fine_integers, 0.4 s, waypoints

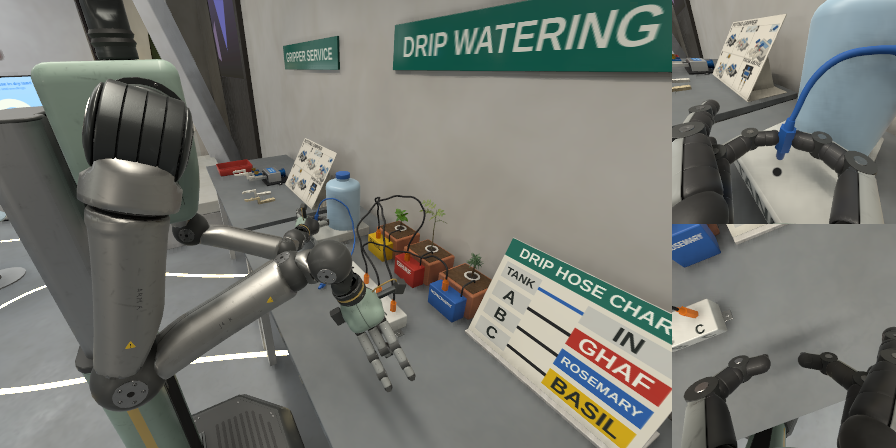R 399 -331 937, 43 -14 -89, -29 -96 0, 28, tips 0 -23 129, 23 103 129, 0 22 131, -23 101 131. L 540 358 894, 67 73 -10, 74 -68 2, 10, tips 0 16 128, 23 -78 144, 0 -12 129, -23 -88 141. Base. Camera 115 -714 1452, 38 80 -46, 90 -44 -3
39890,-33102,93743,29543,-4394,7039,2801,0,-2338,12878,2303,10263,12893,0,2233,13075,-2303,10074,13087,54045,35825,89401,-18240,-8184,-16687,1017,0,1608,12789,2303,-7847,14444,0,-1179,12895,-2303,-8753,14095,0,0,0

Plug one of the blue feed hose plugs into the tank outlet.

39891,-33115,93745,29544,-4393,7034,2818,0,-2398,12880,2303,10254,12885,0,2224,13083,-2303,10374,12789,53434,35779,87826,-17882,-9291,-17747,0,0,361,12047,2303,-7813,14459,0,621,11995,-2303,-8812,14056,3,9,1
